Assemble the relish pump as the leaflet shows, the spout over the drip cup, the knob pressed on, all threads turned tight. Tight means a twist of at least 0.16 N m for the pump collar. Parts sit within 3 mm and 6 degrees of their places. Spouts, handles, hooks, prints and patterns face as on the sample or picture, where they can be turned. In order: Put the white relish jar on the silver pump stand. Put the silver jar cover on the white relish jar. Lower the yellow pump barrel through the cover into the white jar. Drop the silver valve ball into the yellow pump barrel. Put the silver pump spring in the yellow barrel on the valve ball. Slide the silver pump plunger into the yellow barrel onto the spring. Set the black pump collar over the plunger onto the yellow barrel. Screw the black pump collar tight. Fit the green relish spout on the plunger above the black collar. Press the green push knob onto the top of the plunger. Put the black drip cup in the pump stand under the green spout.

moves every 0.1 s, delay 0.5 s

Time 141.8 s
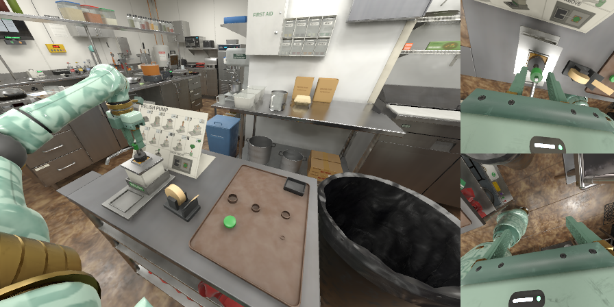C534 R631554224500600500586500448110e597489161 L413576368500600500591500459040e388542303 E531534

L547513478
L548517479
L547519481
L547522482499500499505
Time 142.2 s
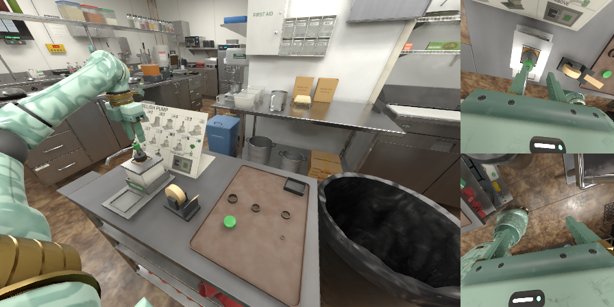C534 R631554224500600500586500448110e597489161 L422568363500600500591500459040e389540304 E531534

L546524482
L546525482e515497515
L545525482
L545526481500500499505
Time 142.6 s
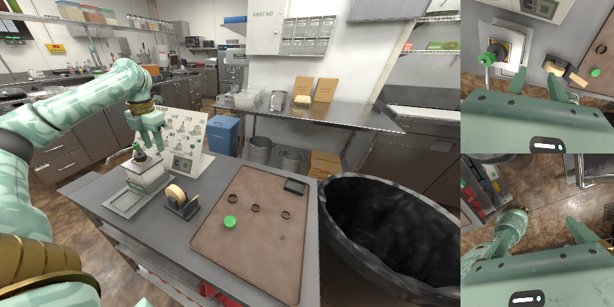C534 R631554224500600500586500448110e597489161 L441575355500600501591501459044e391540307 E531534

L544528480
L543529480
L542529478
L540528477500501499503
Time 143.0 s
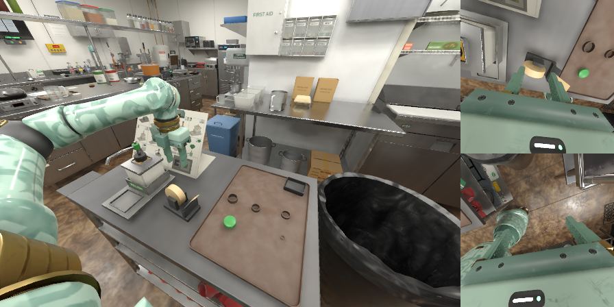C534 R631554224500600500586500448110e597489161 L460585348500600500591500459049e397540313 E531534

L539529475
L537530473
L534530472
L531528471
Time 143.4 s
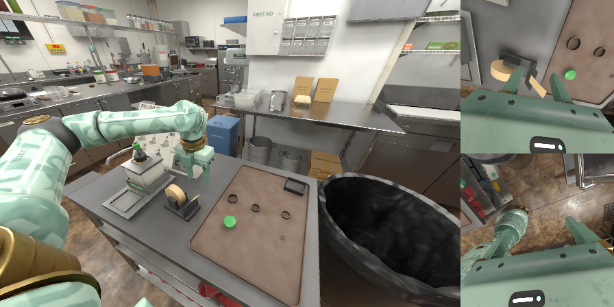C534 R631554224500600500586500448110e597489161 L478597339500600500591500460054e408541320 E531534

L524522474
L515515480
L507508488
hold
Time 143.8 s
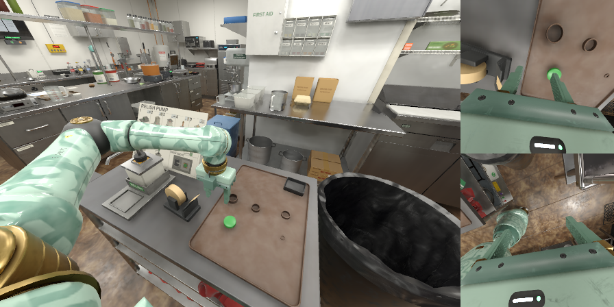C534 R631554224500600500586500448110e597489161 L493609328500600500591500459057e421546327 E531534

hold
hold
hold
L499508500
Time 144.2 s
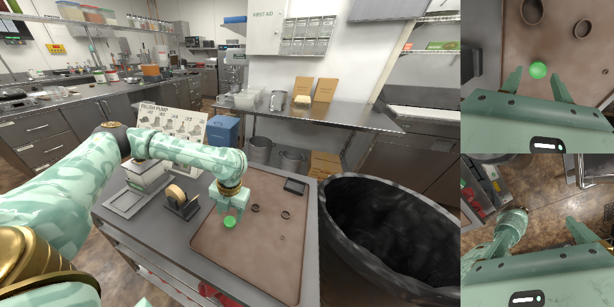C534 R631554224500600500586500448110e597489161 L500616320500600500591500459057e428549329 E531534

L499516500
L499518500
L500514500
L500508499
hold
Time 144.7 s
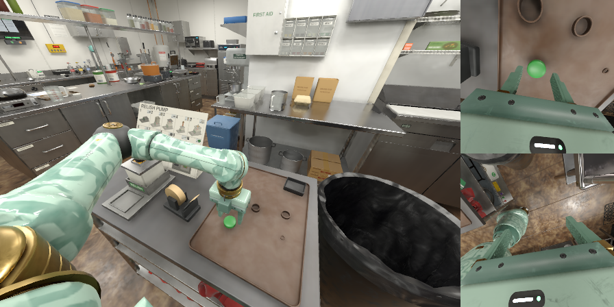C534 R631554224500600500586500448110e597489161 L500617320500600500591500459057e429550329 E531534

hold
L499500500500499500460
L500500500500499500460
L500500500500500500460
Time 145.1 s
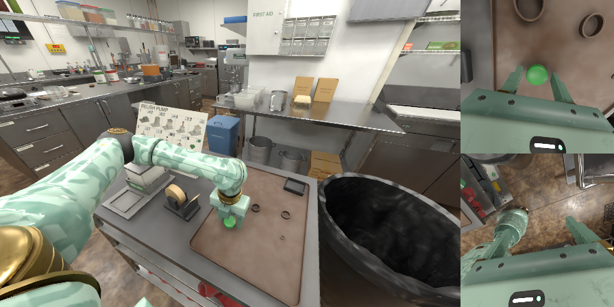C534 R631554224500600500586500448110e597489161 L500623320500600500591500459057e429553329 E531534

L500500500500500500490
L499500500500500500490
L499500500500500500490
hold
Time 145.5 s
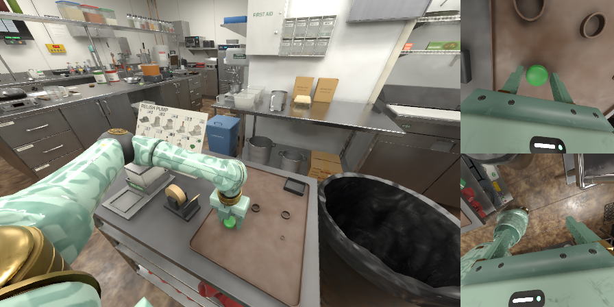C534 R631554224500600500586500448110e597489161 L500623320500600500591500460040e429553329 E531534

L500500499
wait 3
L499487502
L497474506
L491464514
L484462521
L477461525
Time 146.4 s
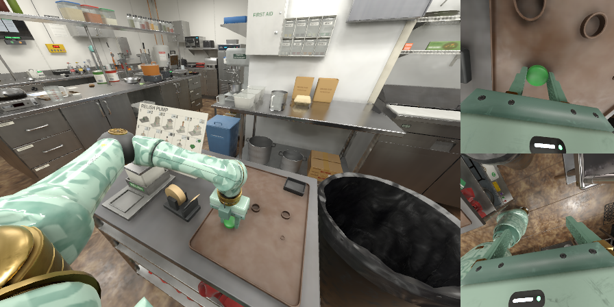C534 R631554224500600500586500448110e597489161 L500623320500600500591500459040e429553329 E531534

L472463526
L468464525
L466466524
L464468524
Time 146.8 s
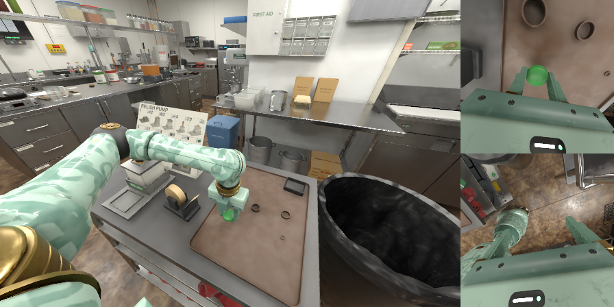C534 R631554224500600500586500448110e597489161 L498614323501600500591499459040e426548329 E531534

L463470523
L460471523
L459472522
L458474521
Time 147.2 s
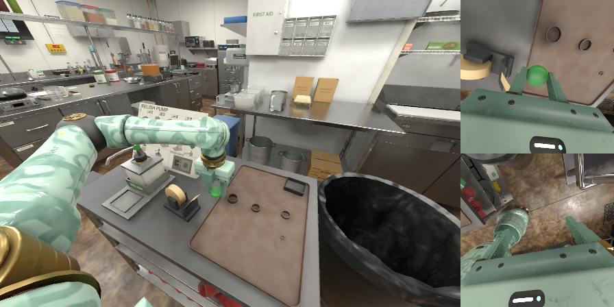C534 R631554224500600500586500448110e597489161 L487599333501600500591499459040e415541324 E531534

L457475521501501501500
L456477520
L455478520
L454480519
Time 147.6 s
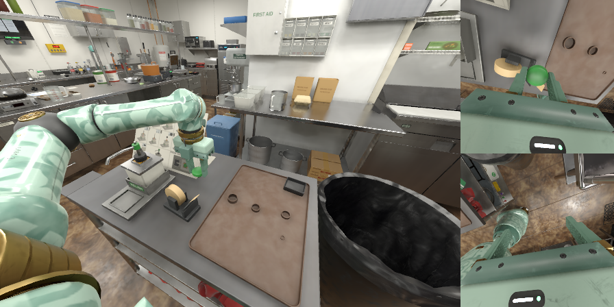C534 R631554224500600500586500448110e597489161 L470584344501600500591499459040e402538316 E531534

L453482519
L452485519
L451488519
L452493518
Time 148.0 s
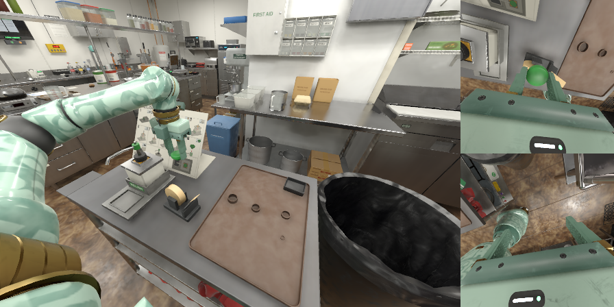C534 R631554224500600500586500448110e597489161 L454575352501600500591499458040e396538311 E531534

L454497517
L463502513
L475506509
L488505505
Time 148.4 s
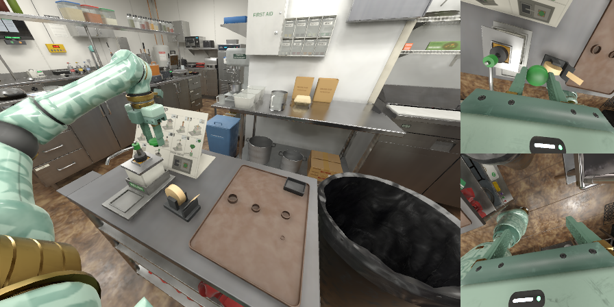C534 R631554224500600500586500448110e597489161 L432567361501600500591499458040e391539306 E531534

L496502502500500501500
hold
hold
hold
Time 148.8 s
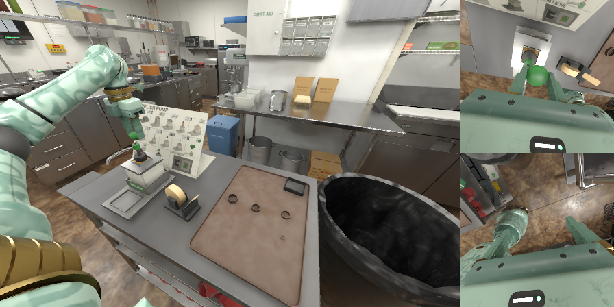C534 R631554224500600500586500448110e597489161 L415566367501600500591499458040e389540305 E531534

L499500500
L499502500
L499504499
L499505499
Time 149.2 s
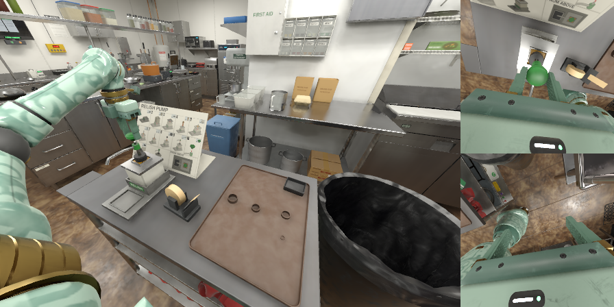C534 R631554224500600500586500448110e597489161 L413567368500600500591500458040e389540305 E531534

L499505500
L500505500
L500505500
L500505499
L500505499
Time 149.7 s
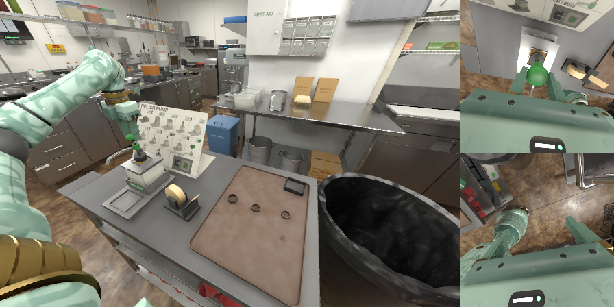C534 R631554224500600500586500448110e597489161 L413569368500600500591500458040e389540304 E531534

L500505499
L500506500
L500508500
L499510500
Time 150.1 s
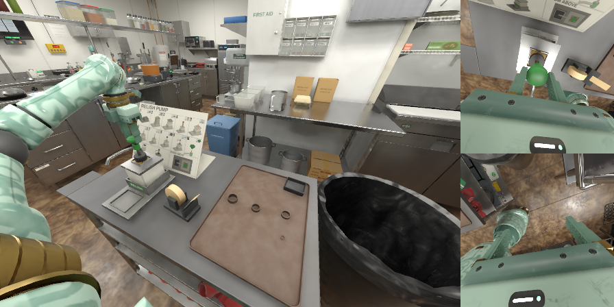C534 R631554224500600500586500448110e597489161 L413571368500600500591500458040e389541304 E531534

L499512501
L499513501
hold
L499511500
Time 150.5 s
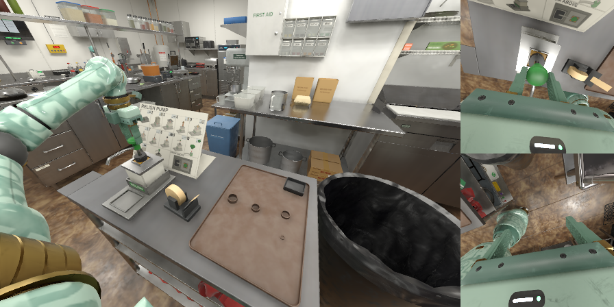C534 R631554224500600501586500448110e597489161 L413572368500600501591501458040e388541304 E531534

L499509500
L499507500
L499505500
L499503499
L499500499
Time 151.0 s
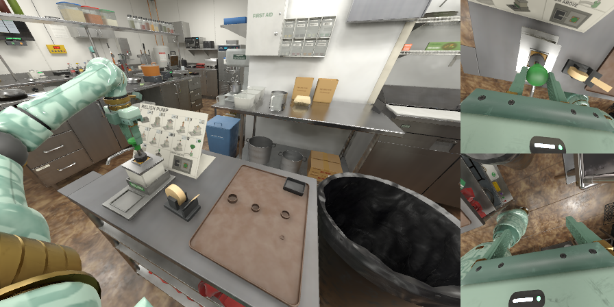C534 R631554224500600501586500448110e597489161 L413572368500600501591501458040e388541304 E531534

L500499499
hold
hold
hold
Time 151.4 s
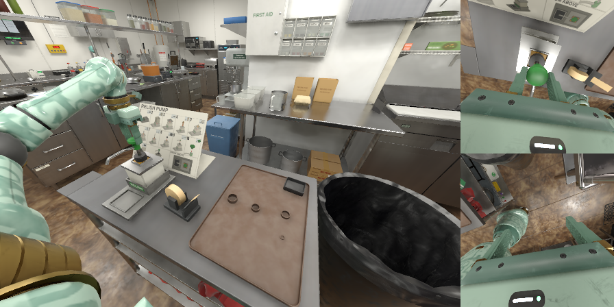C534 R631554224500600500586500448110e597489161 L413572368500600501591501458040e388541304 E531534

hold
hold
L500499499
hold
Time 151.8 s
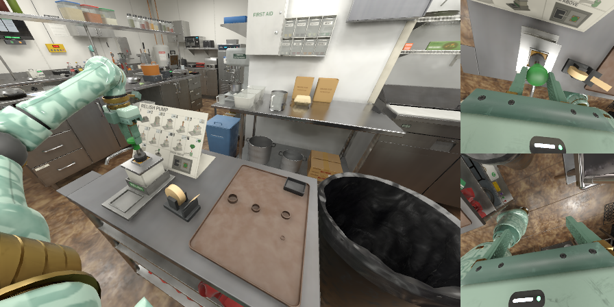C534 R631554224500600500586500448110e597489161 L413572367500600500591500458040e388541303 E531534

hold
L500499500500500500518
hold
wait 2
L499498499
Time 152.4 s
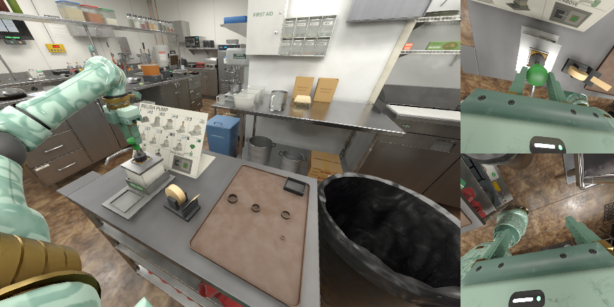C534 R631554224500600500586500448110e597489161 L413572367500600500591500458040e388541303 E531534

L500491499
L502484499
L511482500
L523484499
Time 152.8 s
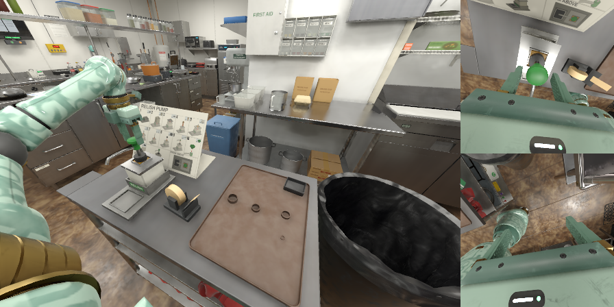C534 R631554224500600500586500448110e597489161 L413572367500600500591500458058e388541304 E531534

L538489499
L549494498e516489513
L554501498e518489515
L555507497
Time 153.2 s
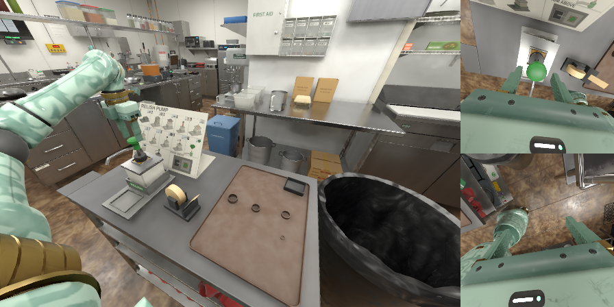C534 R631554224500600500586500448110e597489161 L414567367500600500591500458058e389540304 E531534

L555514496
L554518496
L552520496501501499500
L552522496502501498507
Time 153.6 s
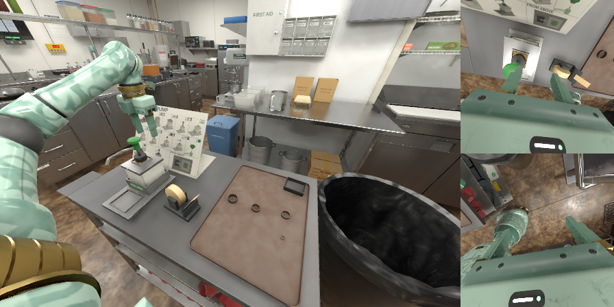C534 R631554224500600500586500448110e597489161 L433564367500600500591501458058e396536311 E531534

L553523497505501497500
L553524498509502495512
L552524499512503494500
L552524499512504493508
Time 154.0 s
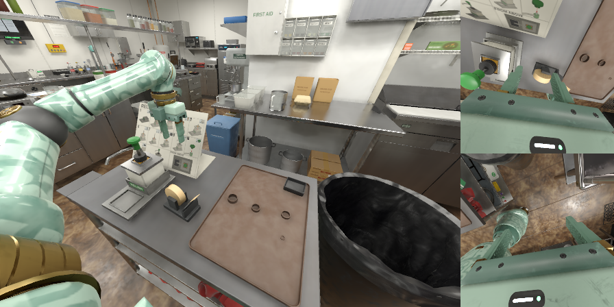C534 R631554224500600500586500448110e597489161 L456571365499600501591501458058e405535318 E531534

L553523499513504492500
L554524499513503492507
L552523499513503492500
L552523499512504492505
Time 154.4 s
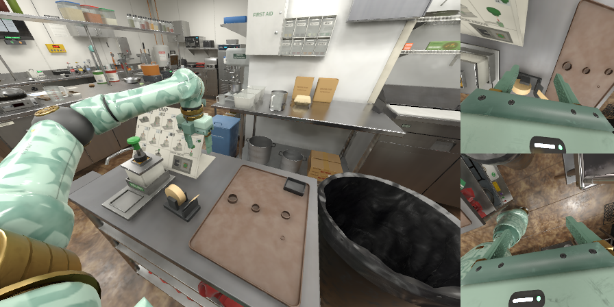C534 R631554224500600500586500448110e597489161 L478581365504599511590501456072e413538323 E531534

L553522498511503493500
L553522498510502494500
L553522497507502496500
L552522496e546510505
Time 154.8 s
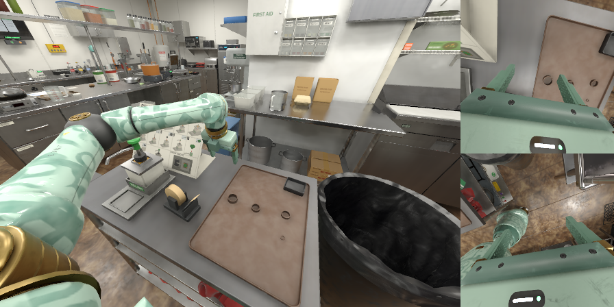C534 R631554224500600500586500448110e597489161 L500591364515595528588501452087e423544327 E531534

L552521496
L552520496501500499500
L552519496
L552518496
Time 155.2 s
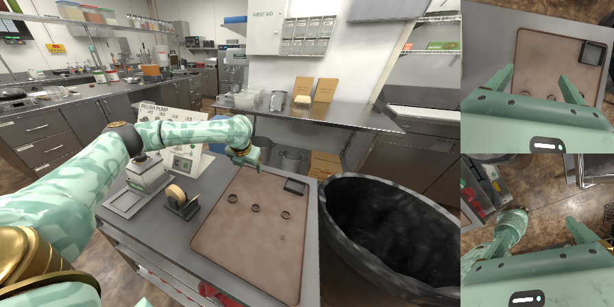C534 R631554224500600500586500448110e597489161 L520599363523589539586500449092e433549330 E531534

L552517496
L549515496
L540511497
L528507498
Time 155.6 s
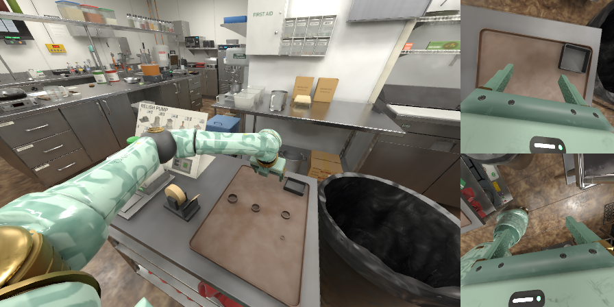C534 R631554224500600500586500448110e597489160 L544609361524589540586500448092e459554330 E531534

L514503500
hold
hold
L499500500
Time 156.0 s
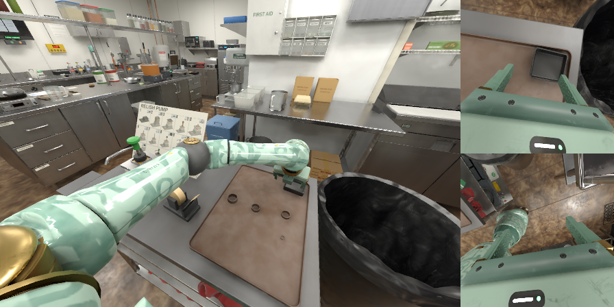C534 R631554224500600500586500448110e597489161 L564615360524589540586500448092e480559324 E531534

hold
hold
hold
hold
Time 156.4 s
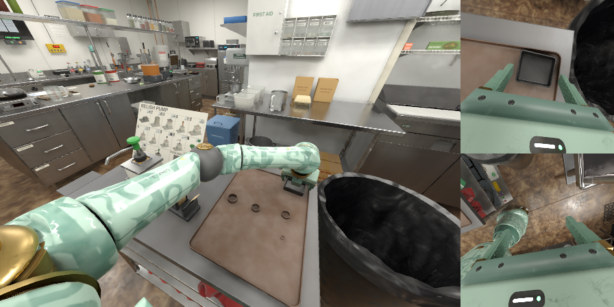C534 R631554224500600500586500448110e597489160 L568616360524588540586500448092e485559321 E531534

hold
L499499501
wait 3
L500505502500500500497
L500511504500501500500
L500512503
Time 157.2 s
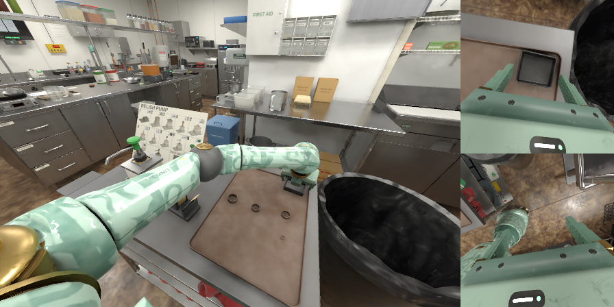C534 R631554224500600500586500448110e597489161 L568616360524588540586500448092e484559321 E531534

L501509501
L500505499
hold
hold
L500499500500500500487
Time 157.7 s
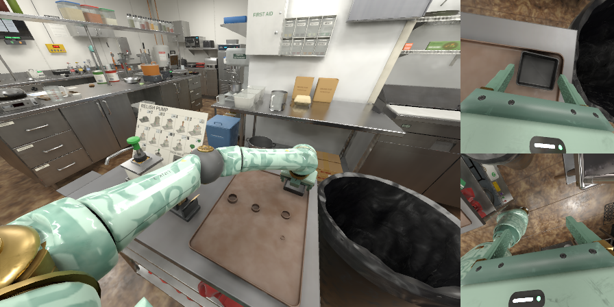C534 R631554224500600500586500448110e597489160 L568620361525588540585500448089e485561321 E531534

L500500500
hold
hold
hold
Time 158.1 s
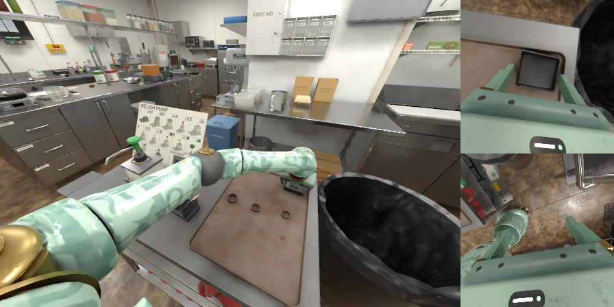C534 R631554224500600500586500448110e597489161 L568621361525588540585500448089e485562320 E531534

hold
L498484500
L496469500e493482507
L487456500e484474513
L477453499500499500500
L466456499
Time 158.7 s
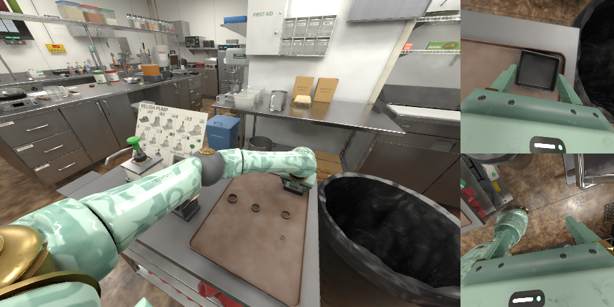C534 R631554224500600500586500448110e597489161 L568621361525588540585500448079e485562320 E531534

L458463498499498500500
L451470497
L448475496499498501500
L445480494500498501500
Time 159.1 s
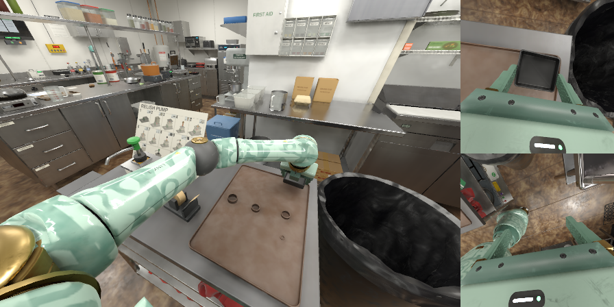C534 R631554224500600500586500448110e597489161 L565608361525588541585500448079e482556323 E531534

L445484493500498501500
L444487493499498500500
L443489492499498500500
L443491491499498501500
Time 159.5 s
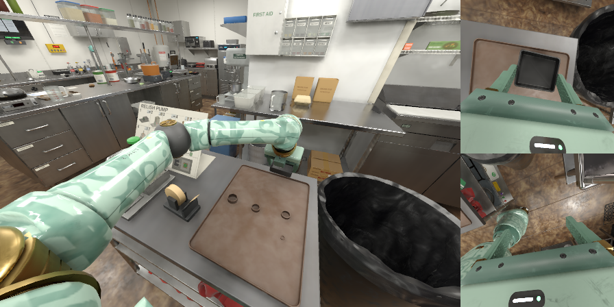C534 R631554224500600500586500448110e597489161 L547594360524588541586500449079e464548330 E531534

L444493491500498501500
L443495490500498501500
L443496489500498500500
L443497488499498500500
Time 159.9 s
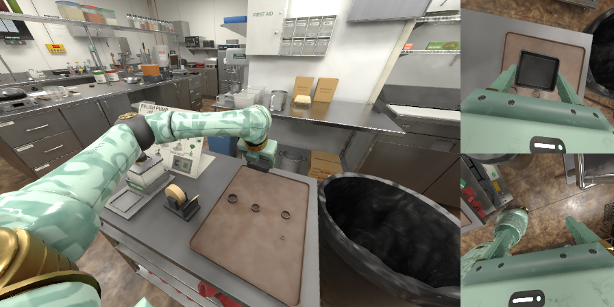C534 R631554224500600500586500448110e597489160 L521587356523588541588499452079e436543331 E531534

L443499487499498501500
L444500487500498501500
L444501486500498500500
L443501485499498500500
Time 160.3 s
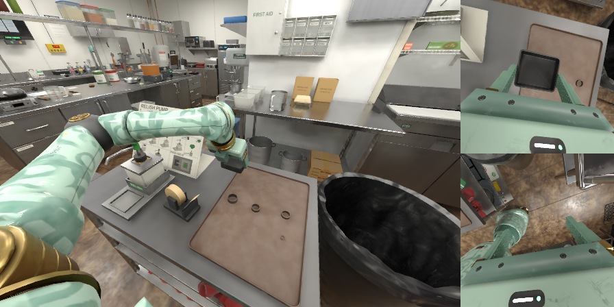C534 R631554224500600500586500448110e597489160 L501584353522588542589500454079e419543326 E531534

L443503484499498501500
L444504484
L445505484e467505438
L444506484500499500500e472510433
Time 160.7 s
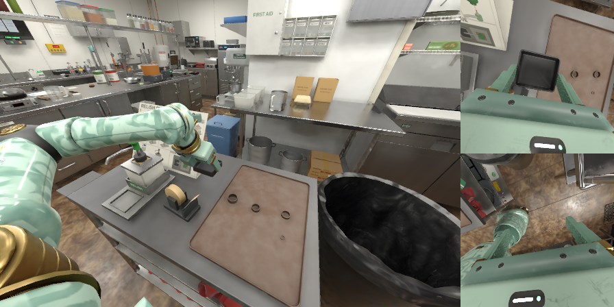C534 R631554224500600500586500448110e597489160 L478584347521588543590500456079e398543313 E531534

L445508484
L445511484
L446513485e494512438
L447516487e500517444
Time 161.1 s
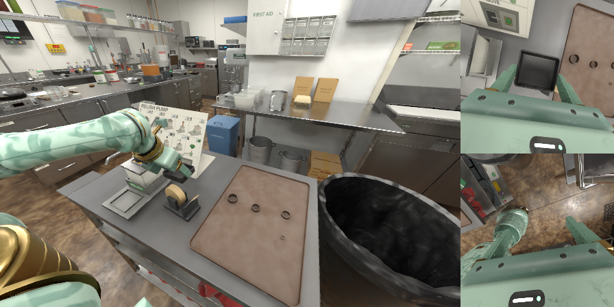C534 R631554224500600500586500448110e597489160 L455585341520588542591500458079e380544291 E531534

L448520490e504517453
L451525496500500501500e505517465
L455531503e505517480
L464536513e503517496
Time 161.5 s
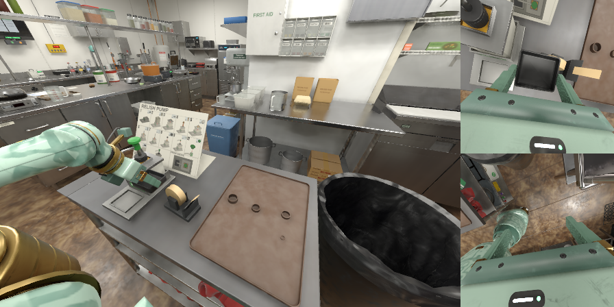C534 R631554224500600500586500448110e597489161 L429590334520588543591499458079e370550256 E531534

L474537521e501516512
Re499501500 L484530523e500513517
L491521518e500508515
L497509510e500503511
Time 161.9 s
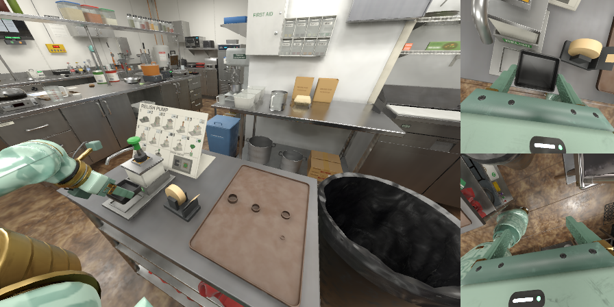C534 R631554224500600501586500448110e597489161 L409601332520588543591499458079e372558241 E531534

Le500501504
L500499501
hold
hold
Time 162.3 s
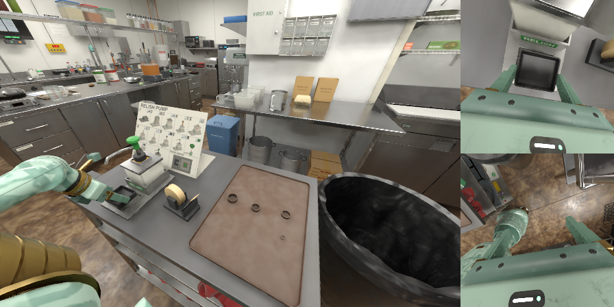C534 R631553224500600500586500448110e597489160 L401612338520588542591499458079e372562244 E531534

hold
L501500500
L501502502
L501504502
